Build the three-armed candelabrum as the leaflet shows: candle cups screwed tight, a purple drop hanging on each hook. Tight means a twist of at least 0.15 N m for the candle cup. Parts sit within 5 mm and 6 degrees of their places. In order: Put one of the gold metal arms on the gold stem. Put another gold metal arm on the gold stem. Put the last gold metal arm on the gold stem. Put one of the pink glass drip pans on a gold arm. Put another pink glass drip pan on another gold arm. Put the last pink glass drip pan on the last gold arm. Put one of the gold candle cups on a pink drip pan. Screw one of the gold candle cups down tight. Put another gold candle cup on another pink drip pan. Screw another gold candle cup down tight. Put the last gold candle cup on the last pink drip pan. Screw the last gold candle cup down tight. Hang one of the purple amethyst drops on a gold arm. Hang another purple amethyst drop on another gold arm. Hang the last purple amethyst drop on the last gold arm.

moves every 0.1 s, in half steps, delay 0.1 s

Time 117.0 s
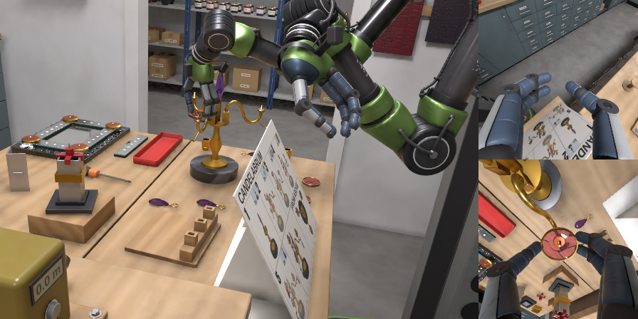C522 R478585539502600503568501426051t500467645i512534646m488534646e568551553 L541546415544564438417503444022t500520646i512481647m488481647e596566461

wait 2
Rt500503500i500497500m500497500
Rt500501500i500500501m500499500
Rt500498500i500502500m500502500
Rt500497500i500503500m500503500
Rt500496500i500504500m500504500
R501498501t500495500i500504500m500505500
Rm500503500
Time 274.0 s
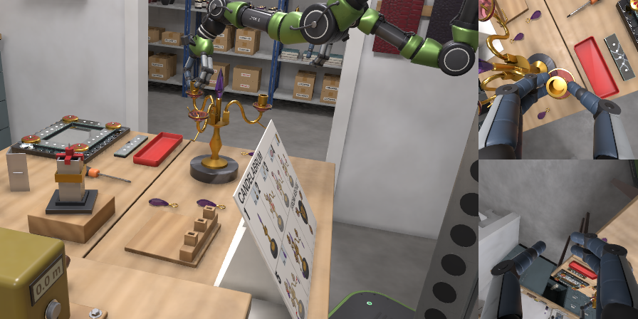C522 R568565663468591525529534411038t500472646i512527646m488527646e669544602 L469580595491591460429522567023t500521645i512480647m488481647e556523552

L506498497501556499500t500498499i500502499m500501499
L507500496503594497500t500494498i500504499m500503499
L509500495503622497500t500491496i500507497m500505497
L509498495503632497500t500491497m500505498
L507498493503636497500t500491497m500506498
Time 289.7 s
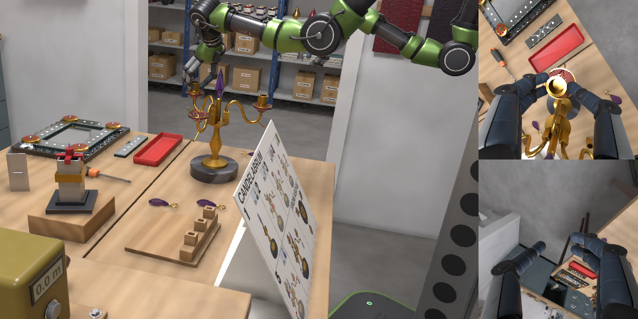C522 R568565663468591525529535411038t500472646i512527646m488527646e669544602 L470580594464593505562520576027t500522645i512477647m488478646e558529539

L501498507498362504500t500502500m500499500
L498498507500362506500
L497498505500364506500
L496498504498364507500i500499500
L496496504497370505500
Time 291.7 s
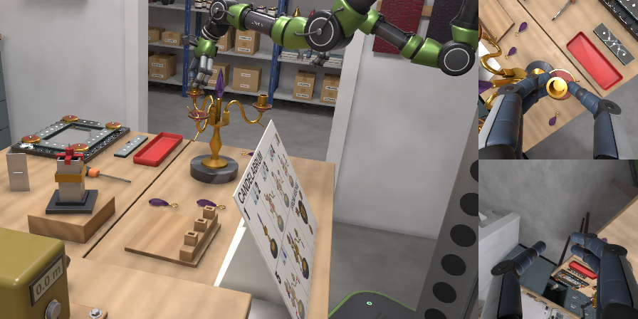C522 R568565663468591525529534411038t500472646i512527646m488527646e669544602 L470580595476592468464522590022t500521645i512482646m488482646e560528546

L507498493503636497500
L507500493503636497500t500491497m500506498
L506500492503638497500
L505500490503638495500
L502500490503638495500i500505499
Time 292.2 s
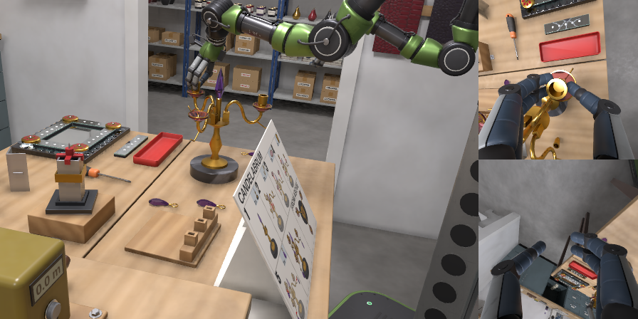C522 R568565663468591525529534411038t500472646i512527646m488527646e669544602 L470580595462592503556521580020t500520644i512484645m488482646e559529539

L502500490500636494500
L502500490502636496500
L502498490500630494500
L503496492500592494500
L506496495499550496500
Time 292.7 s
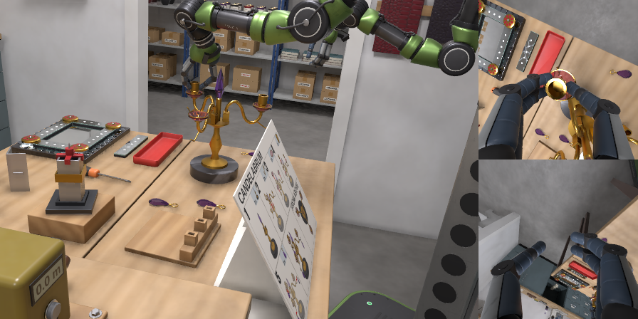C522 R568565663468591525529534411038t500472646i512527646m488527646e669544602 L470580594482593532598518503020t500519644i512483646m488482646e542517541

hold
L507498496500504500500
hold
L504498496
hold
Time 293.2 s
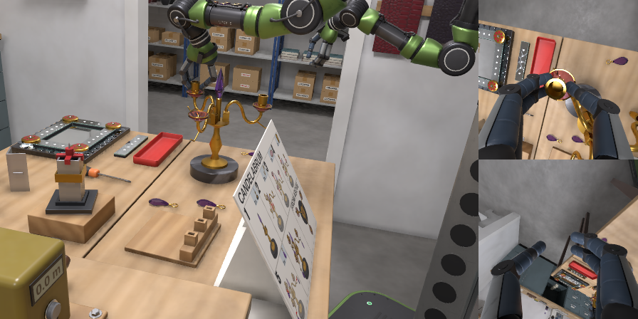C522 R568565663468591525529534411038t500472646i512527646m488527646e669544602 L470580594485593534598518496020t500519644i512483646m488481646e541516542

L503498500500500500500
hold
L504498499
hold
L504498499500500500500
hold
Lt500494499i500507498m500508498
hold
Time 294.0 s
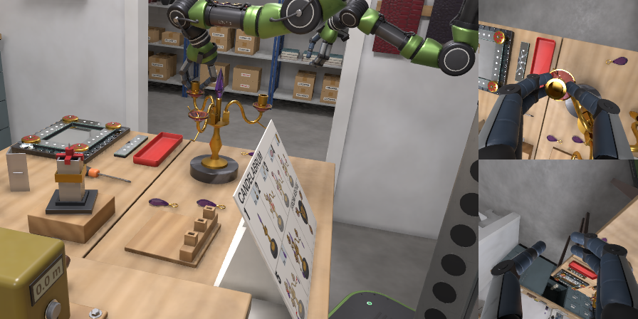C522 R568565663468591525529534411038t500472646i512527646m488527646e669544602 L470580594485593534598517495020t500519645i512483646m488481646e541515542

hold
L503498497499492501500t500497499i500503499m500504499
L504498496497480500500t500500499i500499500m500499500
L506498497499442501500t500501499i500498500m500498500
L506498500497404503500t500503500i500497500m500497500
L507498505497376503500t500503500
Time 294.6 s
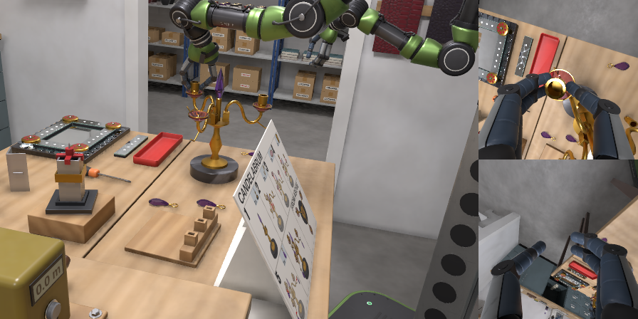C522 R568565663468591525529534411038t500472646i512527646m488527646e669544602 L470580594477593528596518520024t500521644i512480647m488479646e546520540

L508496506500364503500t500502500
L507496507500362503500
L504498507501362504500
L501498510500362506500
L501498510500362506500
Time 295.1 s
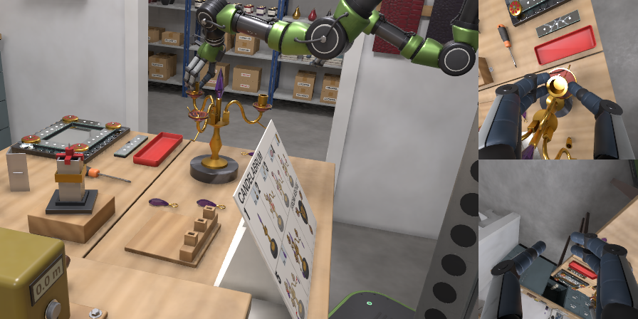C522 R568565663468591525529534411038t500472646i512527646m488527646e669544602 L470581594464593489527521594027t500523644i512479646m488478646e560530540

L500496508500362506500t500499500
L498496507500362506500
L496496504498362507500
L496496504498370507500
L497496503500408506500
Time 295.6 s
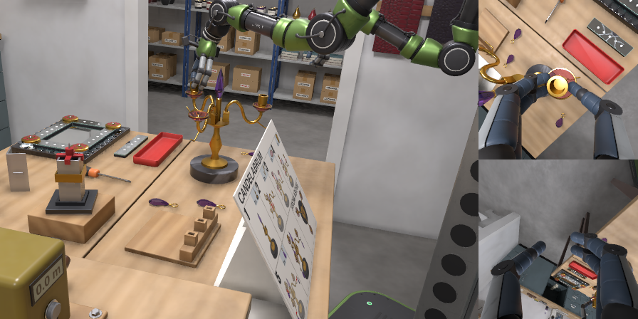C522 R568565663468591525529534411038t500472646i512527646m488527646e669544602 L470580594485592463444523579027t500523645i512479646m488478646e558525549

L500496503501450504500
hold
hold
hold
L501498499
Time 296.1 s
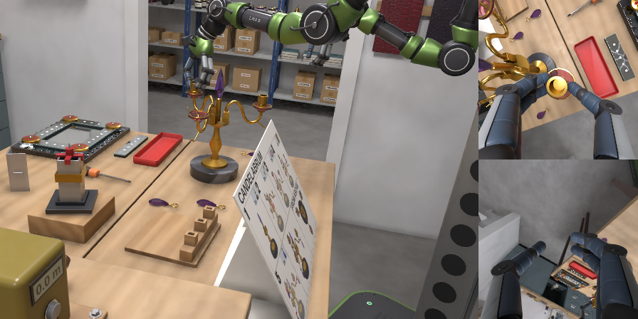C522 R568565663468591525529534411038t500472646i512527646m488527646e669544602 L470580595491592461427521565027t500522645i512479646m488478646e556523552

Lt500502501i500504500m500504500
L501498499500502500500
L503498497500506500500i500504500m500504500
L504498499500512500500i500501500m500501500
L504498499500538500500t500496499i500503499m500501500
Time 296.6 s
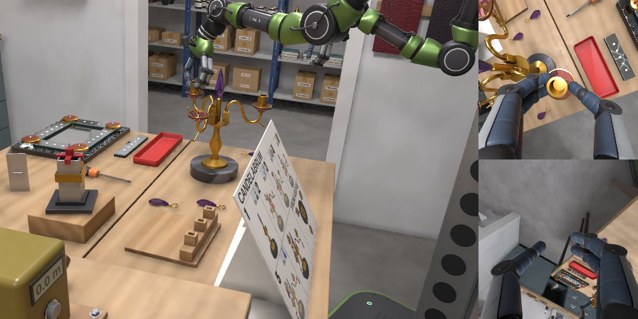C522 R568565663468591525529534411038t500472646i512527646m488527646e669544602 L470580595490591461430521568026t500524645i512481647m488481646e556523552

L506498497500576497500t500492498i500505498m500503499
L507500496502610496500t500490497i500508497m500505498
L509498495503628497500t500493498i500506498
L509498495503634497500t500493498i500506498
L507498493503636497500
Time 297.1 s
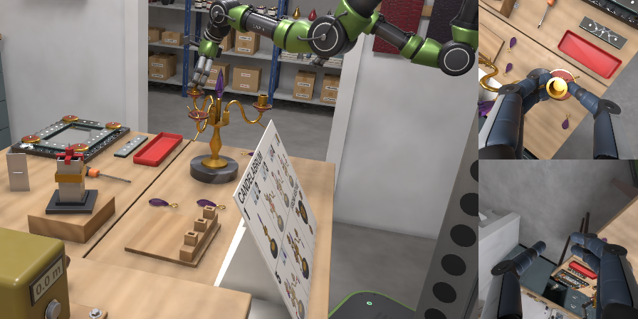C522 R568565663468591525529534411038t500472646i512527646m488527646e669544602 L470580595469592476491522597021t500521645i512483646m488483645e562530543

L505498493503636497500t500492498i500507498m500505499
L505500493504638496500
L503500492503638495500
L503498492502638496500
L500498492502636496500
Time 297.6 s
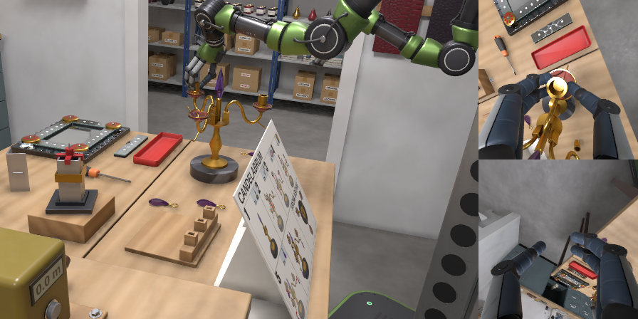C522 R568565663468591525529534411038t500472646i512527646m488527646e669543602 L470580594465593514577520560020t500520645i512482646m488483646e554527539

L500498492502636496500
L502498493502612496500
L504496496502572496500
hold
hold
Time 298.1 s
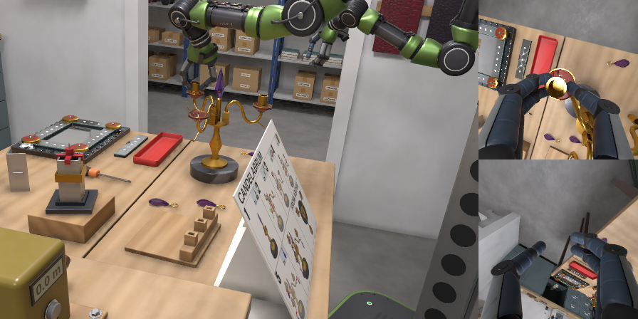C522 R568565663468591525529534411038t500472646i512527646m488527646e669544602 L470580594485593534598517496020t500520645i512482646m488483646e541516542

hold
hold
L504498499499492501500t500494498
L504500499499480501500t500497499i500503499m500502499
L504500502499444501500t500501500i500499500m500499500
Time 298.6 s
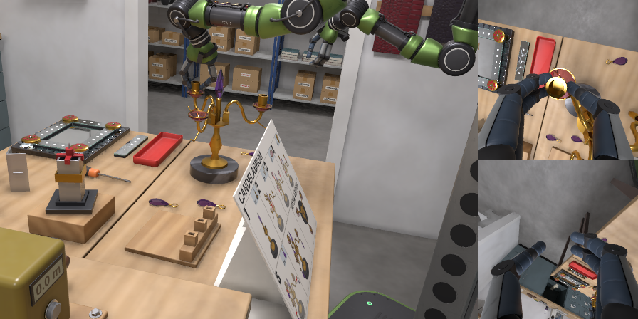C522 R568565663468591525529534411038t500472646i512527646m488527646e669544602 L470580594483593532598517501021t500520645i512482647m488482646e542516542

L505500503497406503500t500502500i500498500m500498500
L507498505497376503500t500503500i500497500m500498500
L508496506498364504500t500503500m500498500
L507496507501362504500
L504496507501362504500t500501500i500498500m500498500
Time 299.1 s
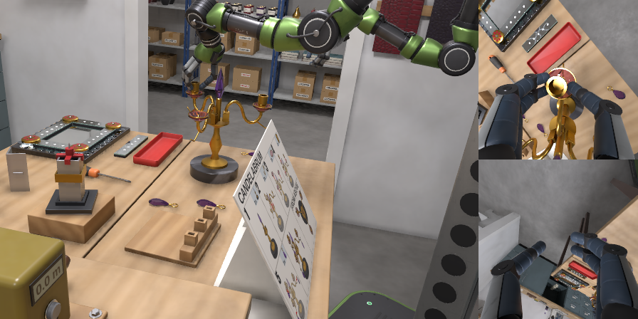C522 R568565662468591525529535411038t500472646i512527646m488527646e669544602 L470580594465593508569520569027t500524645i512479647m488479646e556528539

L502498509501362504500i500498500m500498500
L500498508500362506500m500498500
L498498507500362506500
L497496505498364507500t500501500m500499500
L497496505498364507500
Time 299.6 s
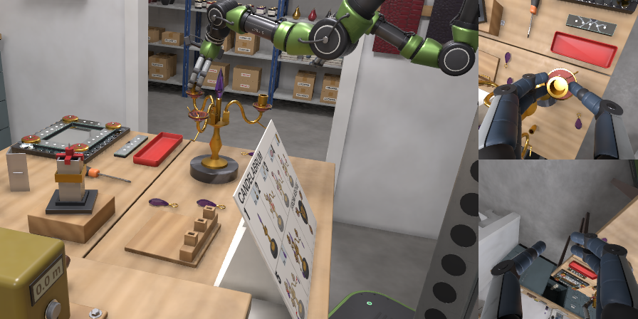C522 R568565663468591525529534411038t500472646i512527646m488527646e669544602 L470581594473592472479522595030t500524645i512477647m488477646e561529544

L496496504498370507500
L496496504500406506500
hold
hold
hold
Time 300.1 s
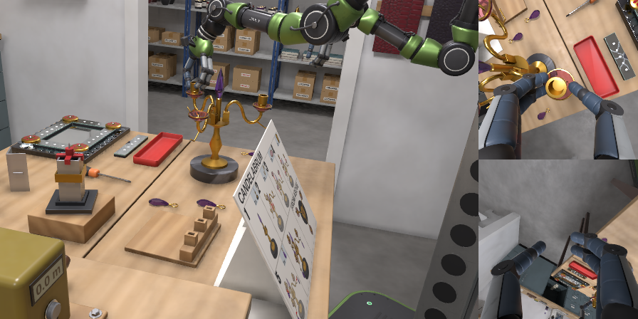C522 R568565663468591525529534411038t500472646i512527646m488527646e669544602 L469580595491591461428521565031t500525645i512477647m488477646e556523552

hold
L504498499500500500500
L503498500t500496500i500505500m500504500
L501498499500502500500
L501498499500504500500t500496501i500505500m500504500
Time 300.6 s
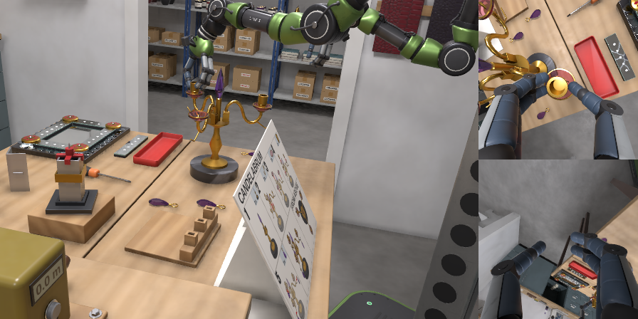C522 R568565663468591525529534411038t500472646i512527646m488527646e669544602 L470580595491591461428521566026t500522645i512480647m488479646e556522552

L503498497500508500500t500496501i500505500m500504501
L504498499500526500500t500501500m500504500
L506498497500554497500t500495498i500505498m500504499
L507500496500580497500t500482492i500514494m500512495
L507498496501594499500t500471485i500522490m500519491
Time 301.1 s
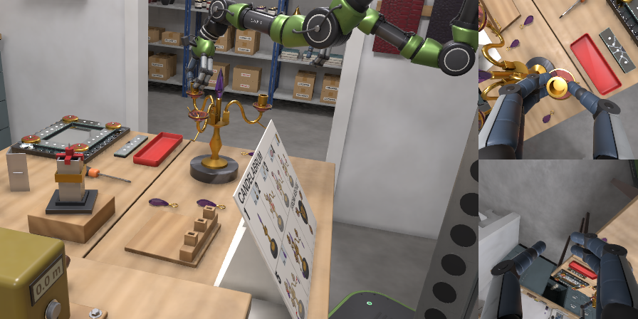C522 R568565663468591525529534411038t500472646i512527646m488527646e669544602 L470580595480592465453522585019t500520645i512483646m488483646e559526549

L507498496501598499500t500469484i500524489m500522490
L507498496503600497500
L506498495503600497500
L505498493503600497500m500522490
L503498495503582497500t500472486
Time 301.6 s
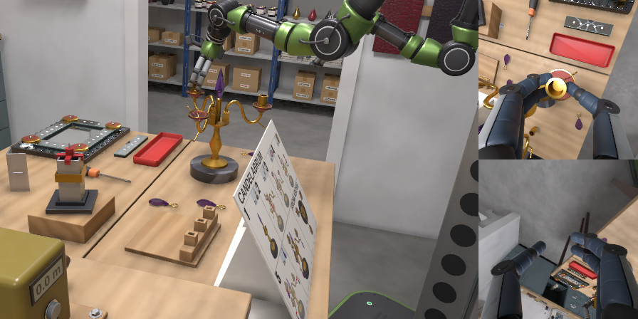C522 R568565663468591525529534411038t500472646i512527646m488527646e669544602 L470580595464592485514521597018t500518644i512483646m488483646e562530541

L503498497501552499500
hold
hold
hold
Lt500474487i500522490m500520491
Lt500480492i500517493m500516494
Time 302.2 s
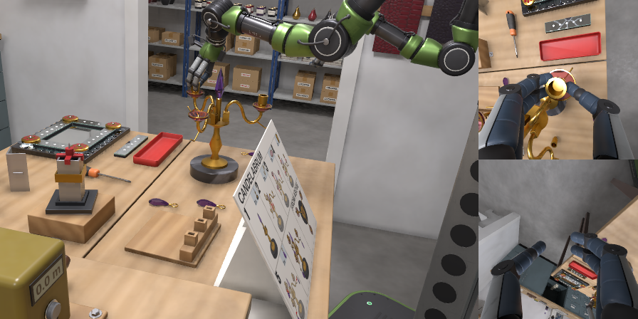C522 R568565663468591525529534411038t500472646i512527646m488527646e669544602 L470581595463593494536520591018t500519644i512483646m488483646e560530540

Lm500515494
L503496497
hold
L503496497
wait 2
L503496497500526500500
L504496496501550499500
L503496495501570499500
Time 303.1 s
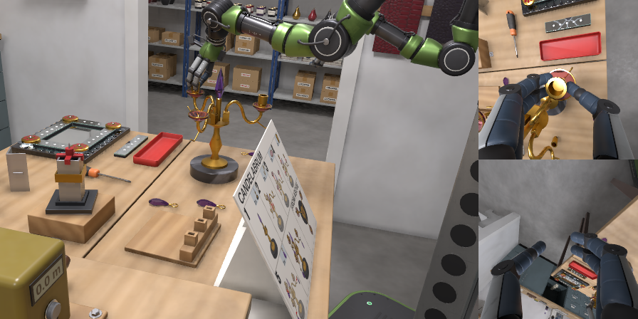C522 R568565663468591525529534411038t500472646i512527646m488527646e669544602 L470580595462593496542521589018t500519644i512483646m488483646e560530539

L503498495501572499500
L502498496501552499500
hold
L504498499500510500500
hold
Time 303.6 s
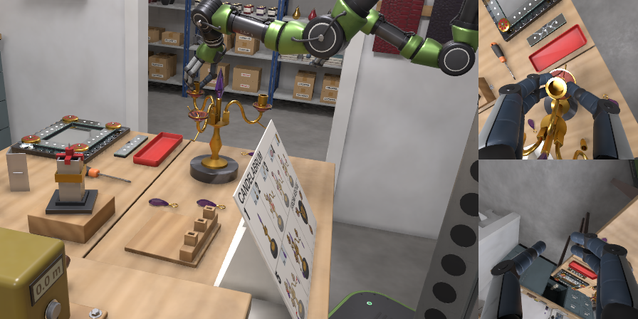C522 R568565663468591525529534411038t500472646i512527646m488527646e669544602 L470580594465593511572519567018t500519644i512483646m488483646e556528538

L504496499
hold
L503496497500510500500
L502498496500532500500
L500498494501556499500
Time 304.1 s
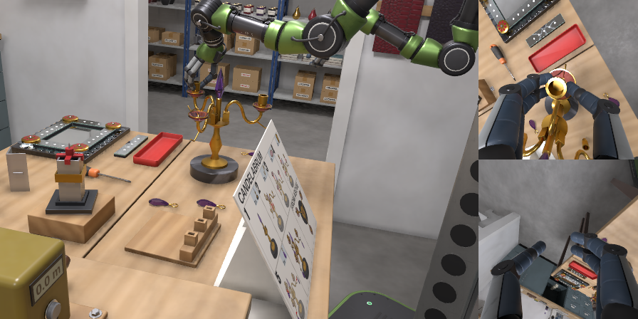C522 R568565663468591525529534411038t500472646i512527646m488527646e669544602 L471580594465593512574519564018t500519644i512483646m488483646e555527538

L500498494500570497500
L502498496500568497500
L503498497501546499500
hold
L504496499500506500500
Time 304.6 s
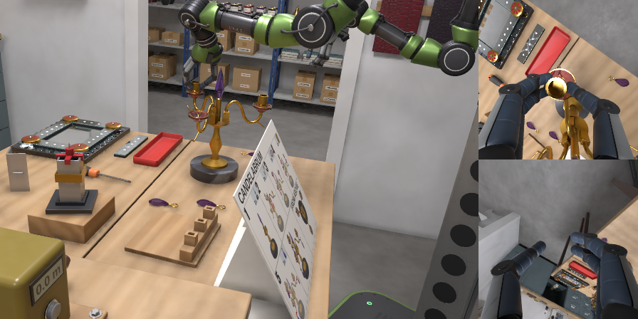C522 R568565663468591525529534411038t500472646i512527646m488527646e669544602 L470580594474593526594518529018t500519644i512483646m488483646e548522540

Lt500479491i500518492m500517493
hold
hold
L503498497500518500500
L502498496500536500500
